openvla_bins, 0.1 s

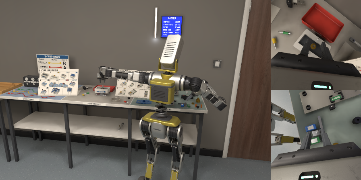R 499 83 2020, -61 69 39, 27 -28 92, 32. L -361 -93 2312, -16 57 81, 97 -7 24, 34. Base. Camera 1591, 1 -96 -29

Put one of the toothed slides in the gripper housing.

125 132 131 127 127 128 74 128 128 128 128 128 128 79 128 128 128
